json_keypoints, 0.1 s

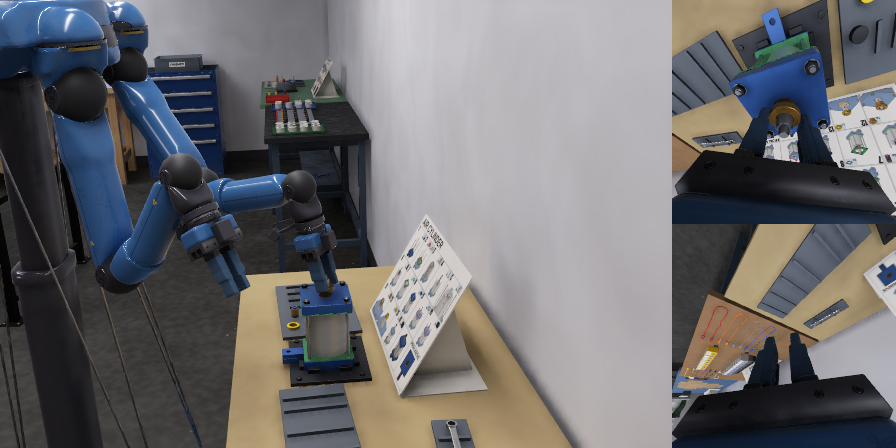R 382 -470 332, 39 -33 -86, 64 77 -1, 19. L 553 -172 201, 22 -13 -97, 47 88 0, 39. Base. Camera 505 -1656 843, 5 95 -32, 100 -6 -3
{"right": {"points": [335.1, -429.8, 434.7, 370.0, -484.7, 332.0, 394.8, -454.7, 331.7]}, "left": {"points": [526.2, -156.8, 316.6, 566.8, -146.0, 200.4, 539.0, -197.6, 200.7]}, "base": [0.0, 0.0, 0.000]}

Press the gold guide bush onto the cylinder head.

{"right": {"points": [335.3, -429.6, 434.7, 370.2, -484.6, 332.0, 395.0, -454.6, 331.8]}, "left": {"points": [523.8, -154.6, 317.1, 561.3, -150.7, 201.2, 541.2, -188.1, 201.2]}, "base": [0.0, 0.2, 0.000]}
